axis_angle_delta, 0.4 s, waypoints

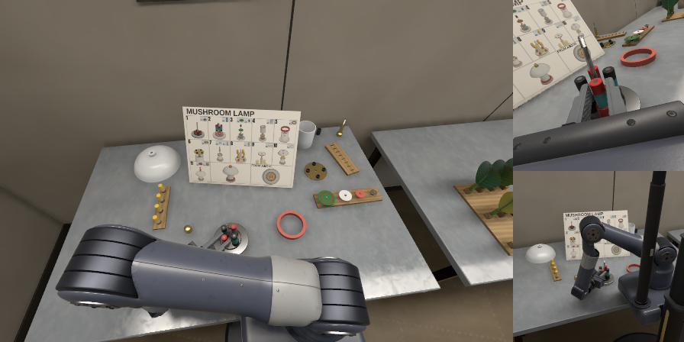R 269 219 70, 64 -76 -10, -77 -64 0, 23. Base. Head -7 53. Camera 14 146 749, 60 -7 -80, -12 -99 0

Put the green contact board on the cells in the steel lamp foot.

position: -0.7 0.9 0.7; rotation: 0.88 0.44 -0.18 0.1
base: 0.0 0.0 0.0
